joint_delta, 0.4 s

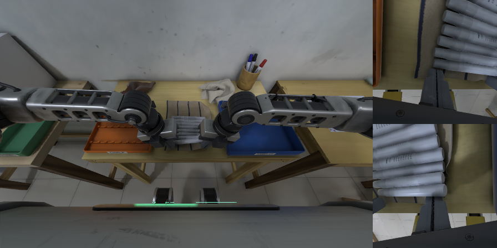R joints 65 44 -89 130 67 -72 86, 299 -67 27, 1 30 -95, 0 -95 -30, 2. L joints 71 40 -95 128 -111 69 89, 299 55 27, -1 -28 -96, 0 -96 28, 0. Torso joints 330. Base. Head 0 56. Camera 111 0 441, 56 0 -83, 0 -100 0

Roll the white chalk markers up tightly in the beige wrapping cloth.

R446570512508497622431498 L526394475471505622580541 B500500500 E499499
